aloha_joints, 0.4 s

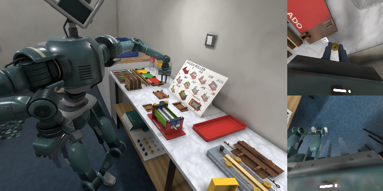R joints 101 96 -100 139 -90 90 28, 270 -346 174, 0 1 -100, 26 -96 -1, 25. L joints 93 92 -120 61 -75 66 -113, 279 708 48, 1 0 -100, 98 18 1, 22. Torso joints 408. Base. Camera 623 -551 597, -34 81 -48, 91 41 4
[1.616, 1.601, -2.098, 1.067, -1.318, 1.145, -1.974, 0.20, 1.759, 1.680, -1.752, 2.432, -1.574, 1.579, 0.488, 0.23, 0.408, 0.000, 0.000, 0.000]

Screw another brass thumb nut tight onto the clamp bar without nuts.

[1.677, 1.683, -1.946, 1.102, -1.452, 1.321, -1.975, 0.00, 1.758, 1.681, -1.753, 2.432, -1.575, 1.579, 0.487, 0.23, 0.408, 0.000, 0.000, 0.000]
